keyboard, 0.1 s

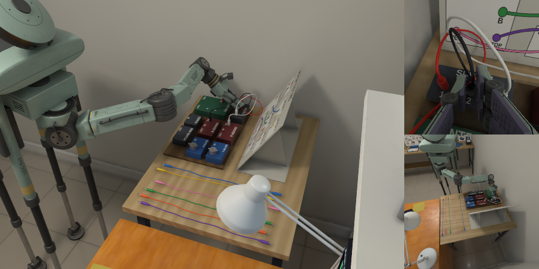R 164 979 1485, 72 68 -12, -15 -2 -99, 11. Base. Camera 1059, 0 61 79, 100 0 0

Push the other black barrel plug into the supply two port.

> d1 f2 x10
